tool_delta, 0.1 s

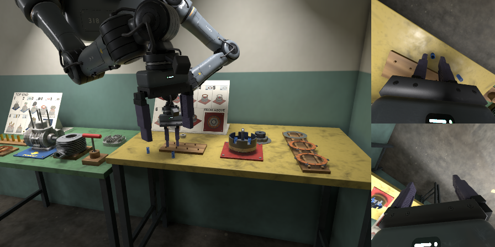R -43 156 479, 4 100 -1, -79 3 -62, 94. L -68 366 920, 1 98 -21, -100 0 -8, 30. Base. Camera 431, -1 29 96, 100 4 0

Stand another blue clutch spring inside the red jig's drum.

R500500500 L499499500500500500500
